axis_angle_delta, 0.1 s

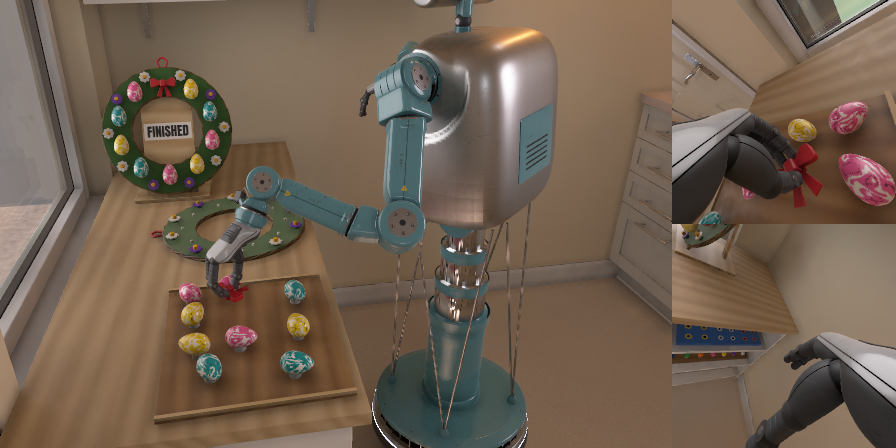R 442 -203 202, 0 0 -100, 100 0 0, 96, tips 15 -12 123, 21 106 124, 4 106 125. L 200 635 78, 0 0 -100, -2 -100 0, 15, tips 16 -31 124, 24 -61 125, 7 -61 125. Base. Camera -621 1267 719, 58 -69 -44, -77 -64 -1

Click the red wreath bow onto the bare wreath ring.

right position: 0.0 0.0 0.0
left position: 6.0 -2.7 1.7; rotation: -0.01 0.00 -1.00 5.7; gripper: 0.0; thumb: 0.1 -1.5 -0.4; index: -0.1 0.7 -0.2; middle: -0.1 0.6 -0.3
